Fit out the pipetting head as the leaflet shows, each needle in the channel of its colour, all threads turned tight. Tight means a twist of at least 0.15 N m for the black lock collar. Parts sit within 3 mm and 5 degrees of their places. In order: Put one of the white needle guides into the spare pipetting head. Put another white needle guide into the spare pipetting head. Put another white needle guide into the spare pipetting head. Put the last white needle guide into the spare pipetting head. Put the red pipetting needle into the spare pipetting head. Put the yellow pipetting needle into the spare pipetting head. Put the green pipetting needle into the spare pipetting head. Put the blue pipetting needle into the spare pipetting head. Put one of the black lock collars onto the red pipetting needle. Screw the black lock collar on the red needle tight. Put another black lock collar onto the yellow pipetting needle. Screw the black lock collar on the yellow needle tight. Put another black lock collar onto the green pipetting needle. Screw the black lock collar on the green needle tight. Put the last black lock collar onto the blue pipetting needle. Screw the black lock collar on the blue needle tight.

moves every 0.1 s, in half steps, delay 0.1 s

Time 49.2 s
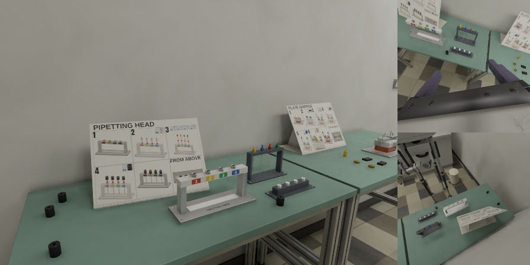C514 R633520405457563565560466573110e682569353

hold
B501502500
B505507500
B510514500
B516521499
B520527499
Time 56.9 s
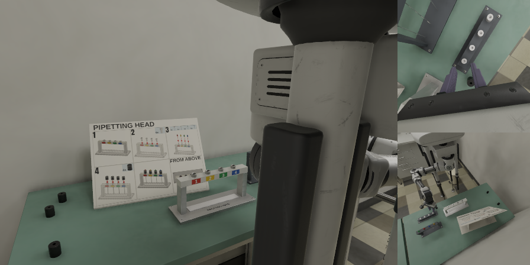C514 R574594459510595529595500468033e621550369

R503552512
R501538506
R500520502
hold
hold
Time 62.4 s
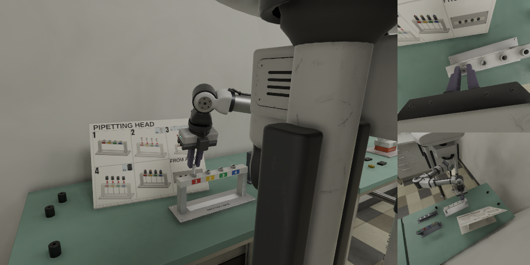C514 R494574432487595528591500543015e591533413

R500518502
R500516502
R500510500
R500510500
R500512500
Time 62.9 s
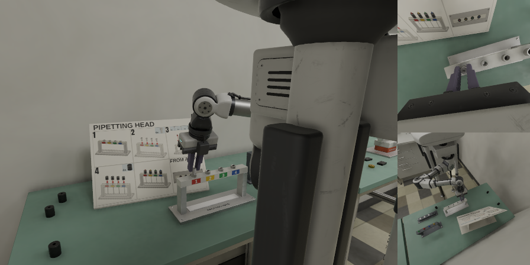C514 R494577432486595528591500543015e591535413

R500510500
R500508502
hold
hold
R500502500500500500518
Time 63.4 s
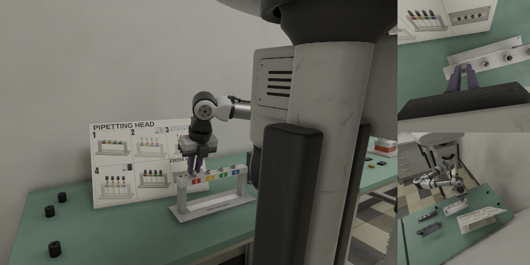C514 R494579432486595528590500543015e591536413

hold
hold
hold
hold
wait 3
R505480503500502500500e503484497
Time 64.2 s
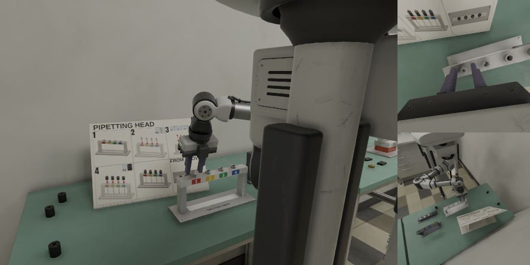C514 R494580432486595528590500543033e592536413

R516460507500504500500e512472489
R545454517500512500500
R576464528498520500500
R597476540500526500500
R606490542500528500500e563508433
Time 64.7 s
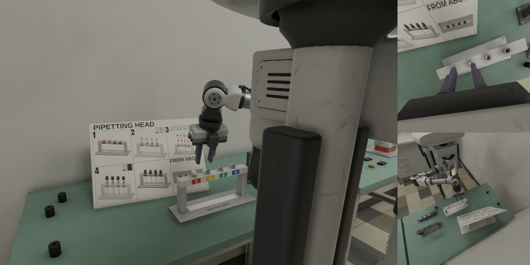C514 R505571436489595529594501533033e597532408

R608502543500528500500e558508430
R610510541500528500500
R610516541500528498500
R610518543500528498500
R608522543500528500500e532514444
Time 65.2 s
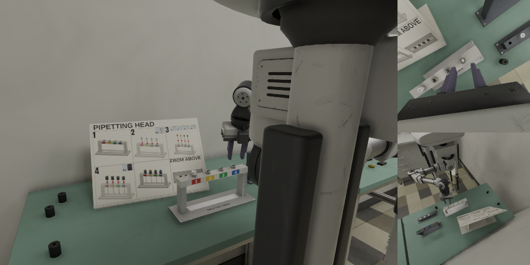C514 R532573447497595531600501509033e612536390

R606526542500528500500
R605530540502528498500
R605536540502528498500
R603540538500526500500e513520464
R599546537500526500500e511520469
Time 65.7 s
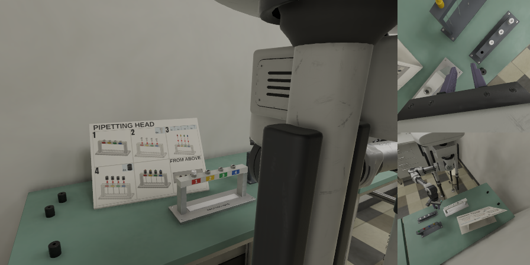C514 R560580458504595530599500485033e619541377

R596554536502526500500e508520474
R590564535502524500500e505532478
R576572530500520500500e501536485
R558580522500514500500e498540490
R534572513502508498500
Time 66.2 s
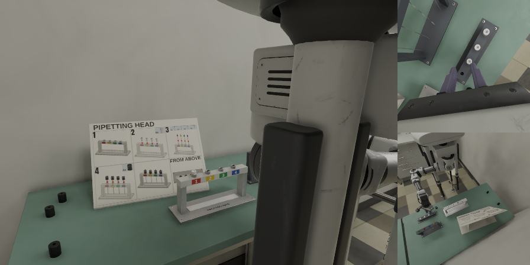C514 R582596466510595529594501465033e620548371

R514554507502504498500
R502528502
hold
hold
hold
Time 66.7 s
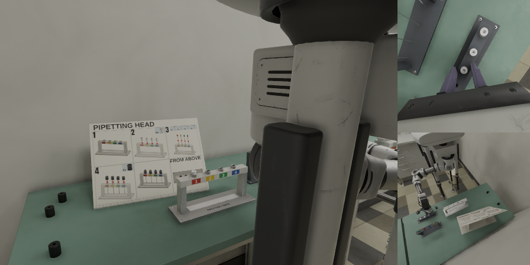C514 R585606467511595529593500463033e620554370

R498500500500500500475
hold
R500500500
hold
hold
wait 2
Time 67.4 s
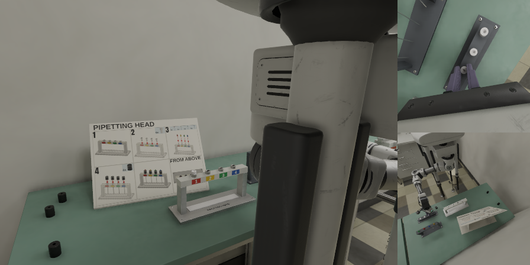C514 R585606467511595529593500463015e620554370

hold
R500488500
R500466500
R500444500
R498430500
R487428497500498500500
